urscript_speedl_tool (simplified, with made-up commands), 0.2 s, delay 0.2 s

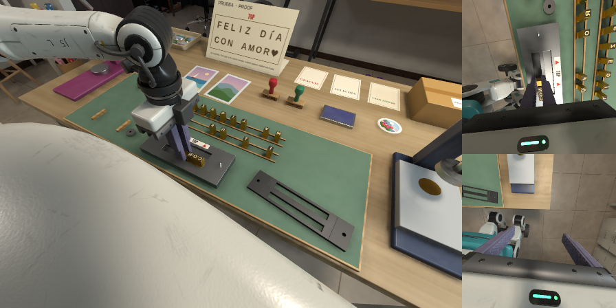R 390 139 -104, 0 100 0, 82 0 -58, 128. L -117 371 286, 0 100 0, 47 0 88, 13. Base. Head 35 53. Camera 1179, 0 80 60, 100 0 0

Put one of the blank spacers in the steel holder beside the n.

right: speedl(in_tool([0.000, 0.000, 0.000, 0.00, 0.00, 0.00]), a=5)
right: rq_move(0)
left: speedl(in_tool([0.003, -0.001, 0.003, 0.00, 0.00, 0.00]), a=5)
left: rq_move(241)
set_base([0.000, 0.000, 0.00])
set_head([0.00, 0.00])
